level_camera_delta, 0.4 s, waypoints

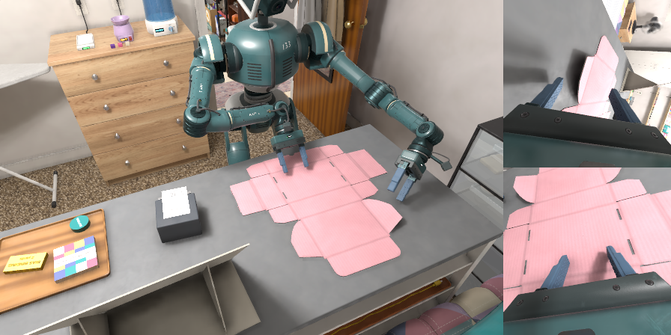R 130 778 876, 26 68 -68, -94 0 -35, 70. L 419 743 705, -52 61 -60, -57 -77 -30, 86. Base. Camera 805, -2 66 75, 100 3 0

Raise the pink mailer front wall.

R500517502 L492496499493498533523 B500500500
